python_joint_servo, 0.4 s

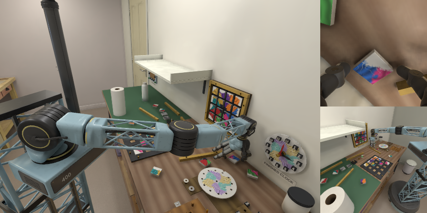R joints -22 96 83 39 -82 74 -133, 749 642 993, -4 14 -99, -98 -22 1, 85, tips 0 -55 176, 30 121 160, 0 53 178, -30 125 157. Torso joints 766. Base. Camera 643 -313 1734, -36 83 -42, 91 40 1
arm.servo_j([-0.385, 1.684, 1.440, 0.678, -1.435, 1.297, -2.319])
arm.gripper.move(0.085)
arm.move_thumb(0.000, -0.055, 0.176)
arm.move_index(0.030, 0.121, 0.160)
arm.move_middle(0.000, 0.053, 0.178)
arm.move_ring(-0.030, 0.125, 0.157)
torso.move(0.766)
base.move(0.000, 0.000, 0.000)

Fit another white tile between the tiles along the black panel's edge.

arm.servo_j([-0.385, 1.684, 1.440, 0.680, -1.436, 1.296, -2.318])
arm.gripper.move(0.076)
arm.move_thumb(0.000, -0.050, 0.176)
arm.move_index(0.030, 0.125, 0.156)
arm.move_middle(0.000, 0.047, 0.178)
